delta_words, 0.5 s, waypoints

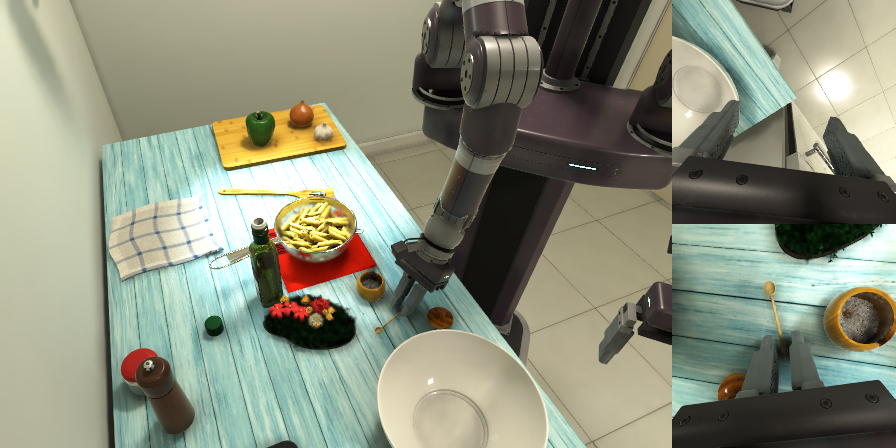R 137 738 538, -36 89 -29, -63 0 78, 18. L 405 527 293, 0 100 0, 92 0 -40, 94. Camera 757, 0 69 72, 100 -1 0

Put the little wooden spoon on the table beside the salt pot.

R right 5 up 52 away 4 tipaway 0 open 25 L right 0 tipaway 0
